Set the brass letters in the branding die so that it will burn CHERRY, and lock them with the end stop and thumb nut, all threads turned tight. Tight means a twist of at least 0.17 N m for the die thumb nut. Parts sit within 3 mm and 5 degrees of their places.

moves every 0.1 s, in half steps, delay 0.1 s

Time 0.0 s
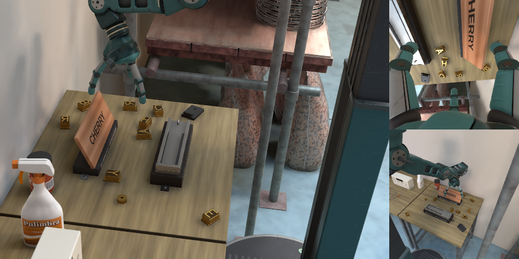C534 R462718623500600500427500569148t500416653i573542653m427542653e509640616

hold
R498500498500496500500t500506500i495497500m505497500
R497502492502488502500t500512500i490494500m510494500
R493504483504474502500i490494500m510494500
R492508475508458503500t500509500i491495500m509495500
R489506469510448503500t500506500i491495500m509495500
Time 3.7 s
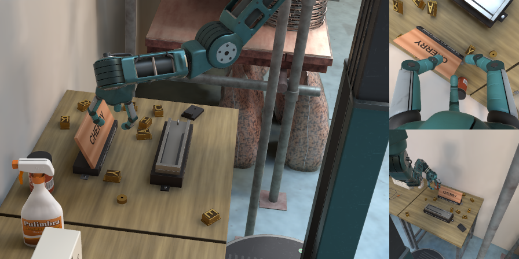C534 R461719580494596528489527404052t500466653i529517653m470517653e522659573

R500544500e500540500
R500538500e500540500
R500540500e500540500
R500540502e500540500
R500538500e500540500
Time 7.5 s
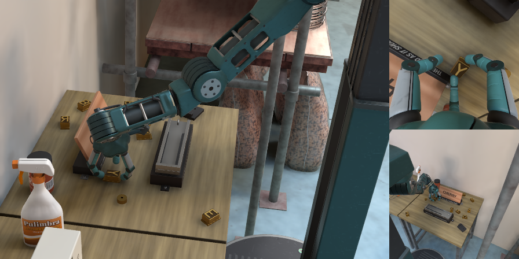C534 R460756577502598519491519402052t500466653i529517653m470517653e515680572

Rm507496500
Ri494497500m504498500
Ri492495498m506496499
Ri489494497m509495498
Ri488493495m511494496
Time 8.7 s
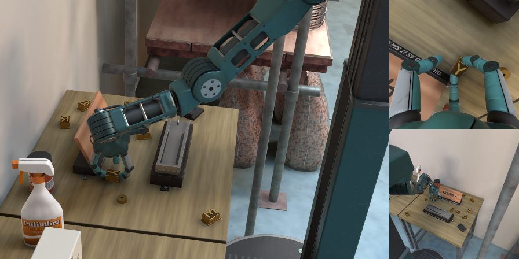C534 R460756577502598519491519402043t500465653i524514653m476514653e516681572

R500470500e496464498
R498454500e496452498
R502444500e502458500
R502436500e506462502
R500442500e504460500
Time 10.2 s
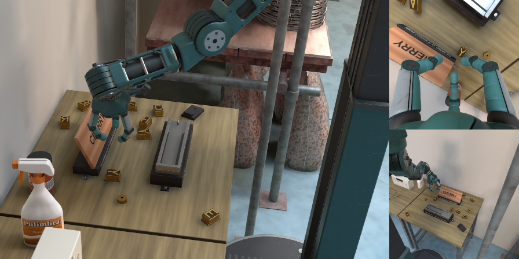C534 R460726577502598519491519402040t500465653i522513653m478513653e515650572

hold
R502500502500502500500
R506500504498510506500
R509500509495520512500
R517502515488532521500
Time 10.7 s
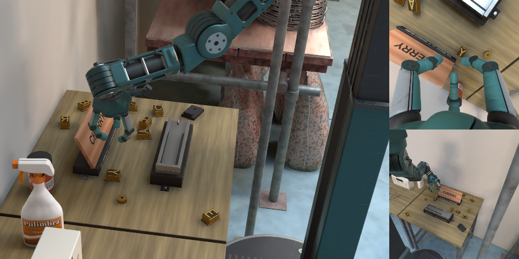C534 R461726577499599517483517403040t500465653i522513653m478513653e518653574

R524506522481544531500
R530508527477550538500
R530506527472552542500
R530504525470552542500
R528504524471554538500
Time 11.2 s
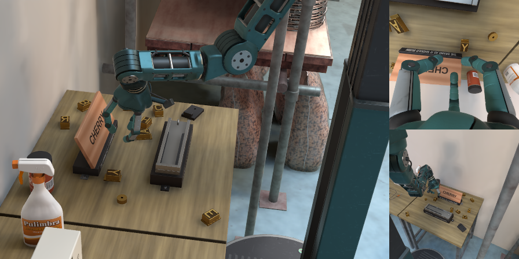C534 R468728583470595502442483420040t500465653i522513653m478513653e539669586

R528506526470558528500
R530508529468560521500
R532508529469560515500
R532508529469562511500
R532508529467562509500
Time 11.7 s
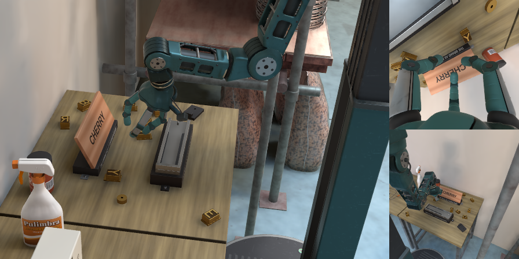C534 R476729591452587499417453470040t500465653i522513653m478513653e554675594

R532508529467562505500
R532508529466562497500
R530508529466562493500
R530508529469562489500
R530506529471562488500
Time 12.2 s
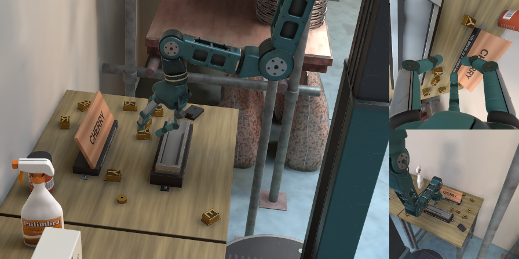C534 R484731598453588501417456534040t500465653i522513653m478513653e562676597

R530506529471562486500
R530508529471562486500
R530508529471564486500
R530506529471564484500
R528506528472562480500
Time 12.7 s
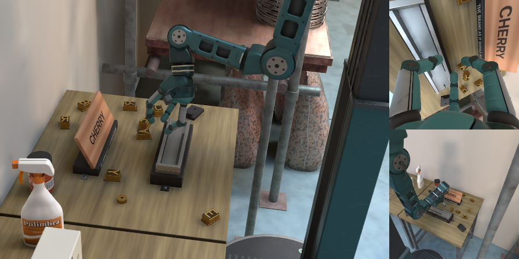C534 R492733606466594500449482584040t500465653i522513653m478513653e565677599

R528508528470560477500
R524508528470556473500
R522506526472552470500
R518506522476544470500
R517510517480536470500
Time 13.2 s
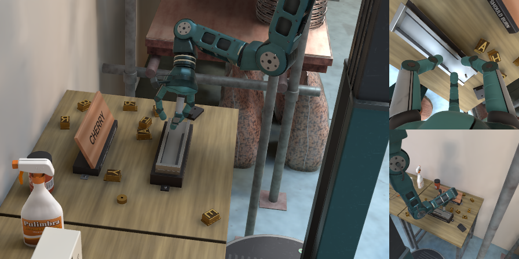C534 R499735612488598486496513599040t500465653i522513653m478513653e562676603

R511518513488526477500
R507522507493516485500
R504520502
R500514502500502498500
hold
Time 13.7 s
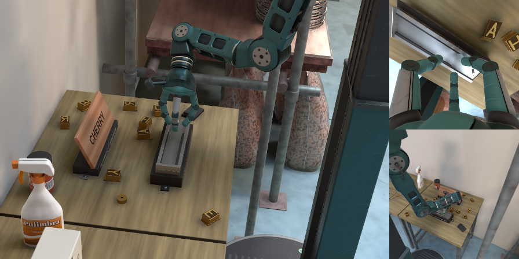C534 R501740614498598481512520597040t500465653i522513653m478513653e558675606

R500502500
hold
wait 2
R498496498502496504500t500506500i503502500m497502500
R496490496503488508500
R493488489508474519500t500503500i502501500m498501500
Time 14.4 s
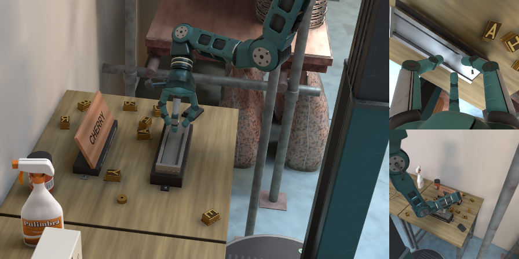C534 R501739614496598482507518598040t500470653i524514653m476514653e559675605

R487488483516462527500t500502500
R484490477521452532500
R480492474527444532500
R480494474530440531500
R478494474530438529500
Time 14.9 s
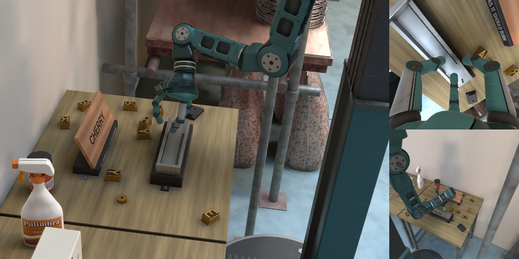C534 R496737608474596495461494592040t500472653i524514653m476514653e564677600

R478494474530438525500
R478494474530438523500
R478494476529438518500
R476494476527438514500
R474492474527436510500
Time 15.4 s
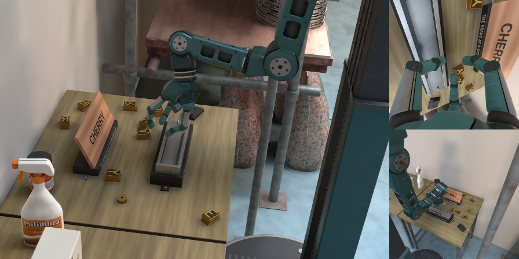C534 R489735602456590500422462551040t500472653i524514653m476514653e565677597

R474492474530436507500
R474494474530436503500
R474494474530436501500
R474492474530436501500
R474492472528436498500
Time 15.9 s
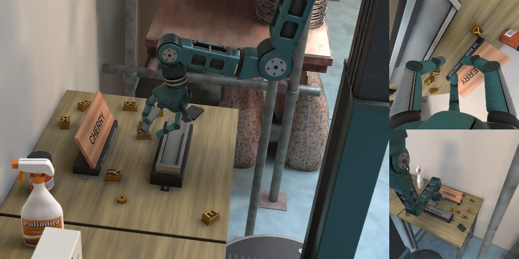C534 R482733595454589497412454487040t500472653i524514653m476514653e559676595

R474492472529436494500
R474492474529436492500
R474494474527434492500
R474494474527434492500
R474492474525434490500
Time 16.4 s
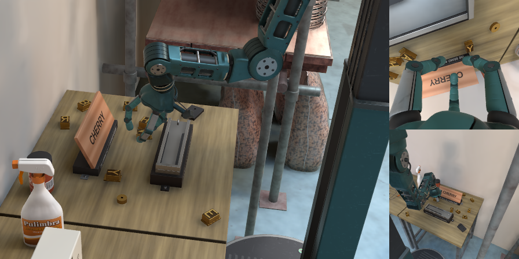C534 R476731588463593495436470429040t500472653i524514653m476514653e551674591

R474492474523434490500
R474492476521434488500
R474492476519436484500
R474492476516438477500
R476494476514438471500
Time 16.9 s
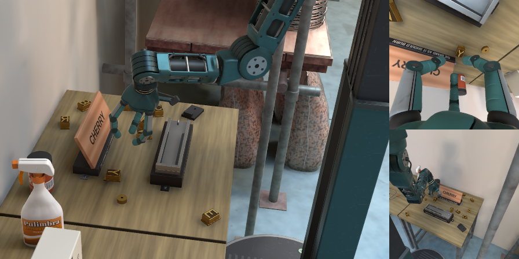C534 R469729581480598495486492401040t500472653i524514653m476514653e541670586

R476494478511442469500
R478494480507446468500
R480494480504448474500
R481494482504452480500
R487496487501466486500
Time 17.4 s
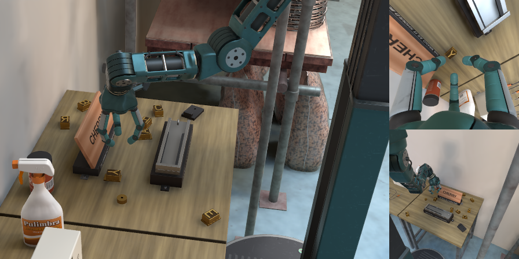C534 R464728576507600499535496406040t500472653i524514653m476514653e528663581

R493498491499478490500
hold
hold
hold
R500504500500500500500e500506500
R500518500e500518500
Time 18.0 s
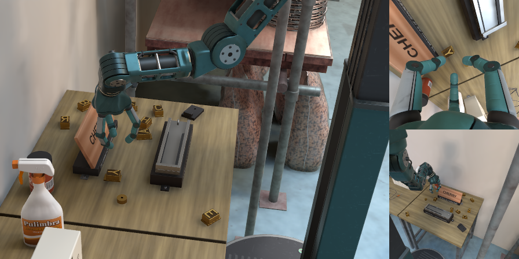C534 R463728574512599499543494410040t500472653i524514653m476514653e526662580

R500534500e500532500
R498546500e500540500
R498552500e498544500
R500548500e500544500
R500538500e502544500
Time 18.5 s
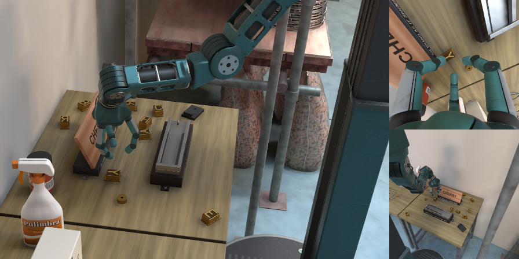C534 R463739574512599499544494410040t500472653i524514653m476514653e526672580

R500522500e502538500
hold
hold
hold
hold
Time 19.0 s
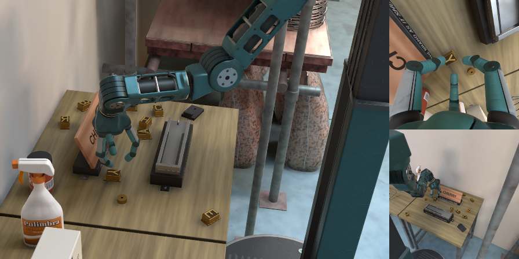C534 R463743574512599499544494410040t500472653i524514653m476514653e526676580

hold
R500506500
R500510500
R500514500
R500516500
R502512500
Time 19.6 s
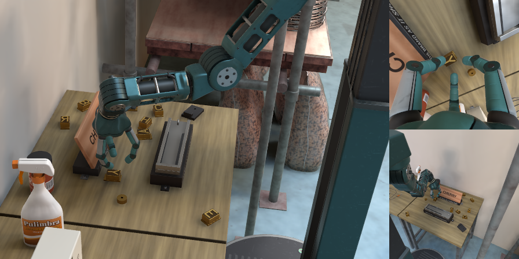C534 R463745574512599499544494410040t500472653i524514653m476514653e525676580

R500506500
R500504500
hold
hold
hold
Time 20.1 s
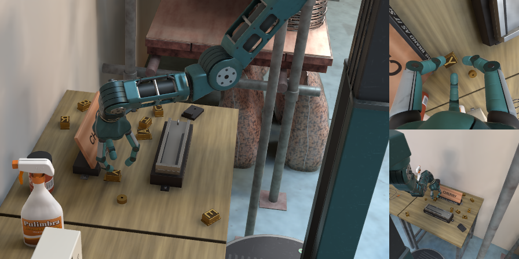C534 R463746574512599499544494410040t500472653i524514653m476514653e525676580

R502512500
R502526500
R500536498
R500538498
R500530500
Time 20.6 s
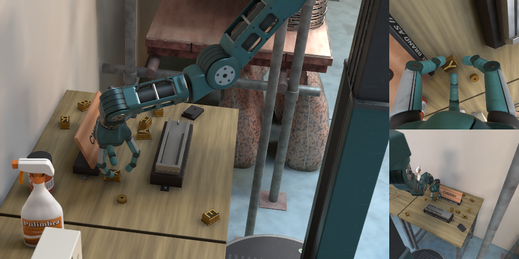C534 R463753574512599499544494410040t500472653i524514653m476514653e523674579

R500518500
hold
R500502500
hold
hold
Rt500509500m507496500
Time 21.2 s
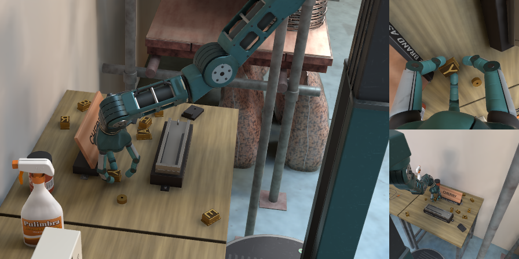C534 R463756574512599499544494410040t500472653i524514653m476514653e522674578

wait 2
Rt500505499m505497499
Rt500507498m508495497
R500500500t500509497m511493496
Rt500511496m514492494
Rt500512495m516491492
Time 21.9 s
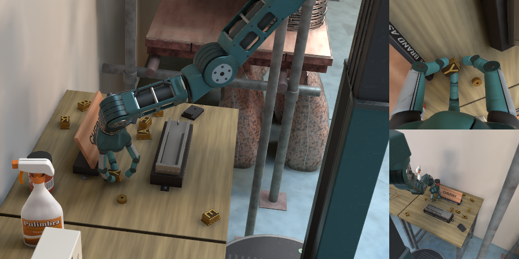C534 R463756574512599499544494410031t500479653i524514653m480511654e522674578

Rt500513494m518490491
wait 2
R500496500e500494500
R500484500e500482500
R500466500e500468500
R500452500e502460500
R500442500e506462502
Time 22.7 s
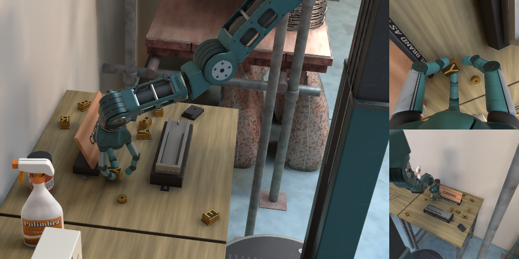C534 R463751574512599499544494410031t500479653i524514653m480511654e522668579

R500448500e504462502
R500454500e502462500
R500458500e502460500
R500460500e500460500
R502460500e500460500
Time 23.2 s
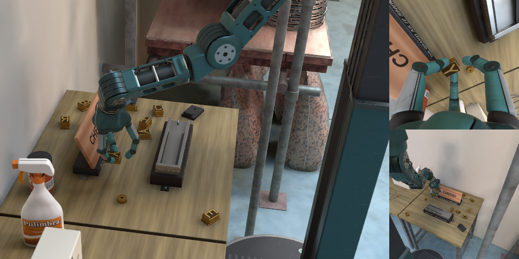C534 R463738574512599499544494410031t500479653i524514653m480511654e523657579

R502466500e498458500
R500478500e494460498
Re494478498
hold
hold
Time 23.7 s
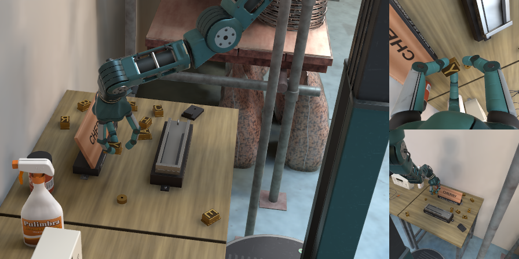C534 R463733574512599499544494410031t500479653i524514653m480511654e522650578

hold
hold
R506498504499508506500
R511498511501520512500
R518500520500536520500
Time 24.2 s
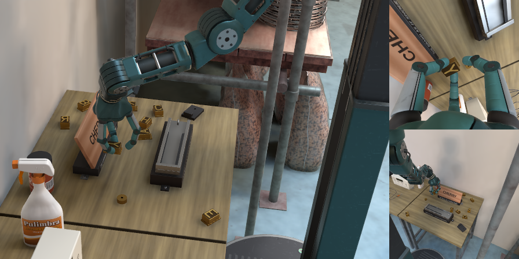C534 R464733575508600499538496407031t500479653i524514653m480511654e525653579

R522498524497550530500
R528500528493558538500
R528500530491560539500
R530502531487562533500
R528502530484566525500
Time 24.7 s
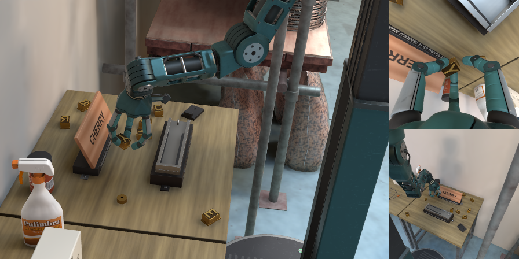C534 R470733582476597496488493401031t500479653i524514653m480511654e544664586

R527502532481568516500
R527500534479570508500
R527500534480570500500
R527502534480570498500
R527502534480570498500
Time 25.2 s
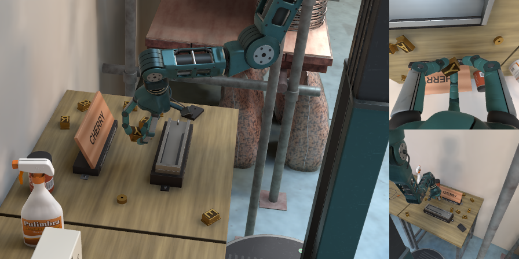C534 R477734591467594498432475431031t500479653i524514653m480511654e549666591

R529502537480570498500
R529500537478570500500
R529500535478570502500
R529500535480570502500
R529502535480570502500
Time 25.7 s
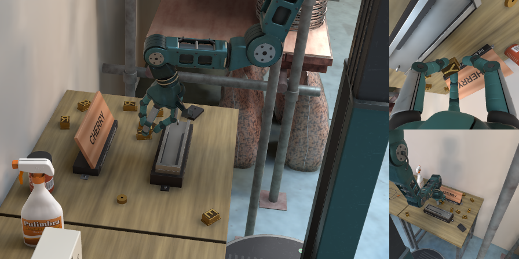C534 R485734601466594502406466492031t500479653i524514653m480511654e553667596

R529500535480570502500
R529500535480570498500
R527500534480570496500
R527502534480570494500
R525502534481566492500
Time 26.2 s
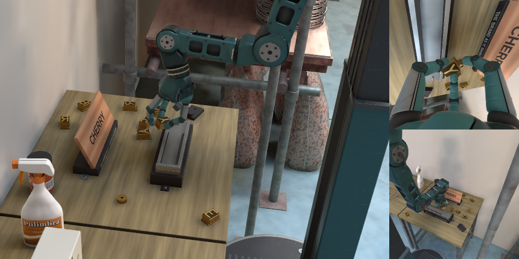C534 R492735610470595505422473556031t500479653i524514653m480511654e559668600

R523502532481564488500
R522502528483558485500
R518504526485548483500
R512512519489534485500
R507518513493522489500
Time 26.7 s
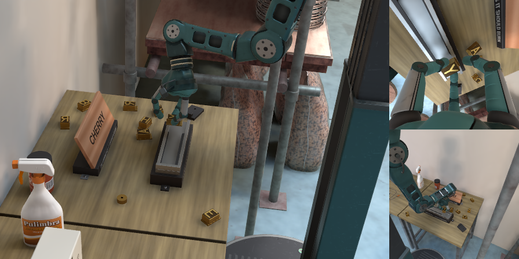C534 R498737617485599502456491589031t500479653i524514653m480511654e557668603

R504518504497512494500
R502514500
hold
R500502500
hold
